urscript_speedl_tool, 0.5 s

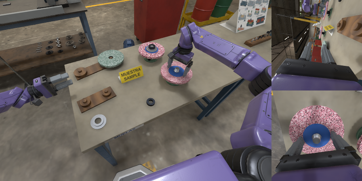R 236 484 526, 0 100 0, -71 0 71, 94. L -327 435 405, 86 0 52, 0 100 0, 36. Base. Head -17 52. Camera 570, 0 79 61, 100 0 0

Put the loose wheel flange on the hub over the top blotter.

speedl(in_tool([0.051, 0.009, -0.074, 0.00, 0.00, 0.00]), a=5) # right
rq_move(0) # right
speedl(in_tool([0.000, 0.000, 0.000, 0.00, 0.00, 0.00]), a=5) # left
rq_move(158) # left
set_base([0.000, 0.000, 0.000])
set_head([0.00, 0.00])
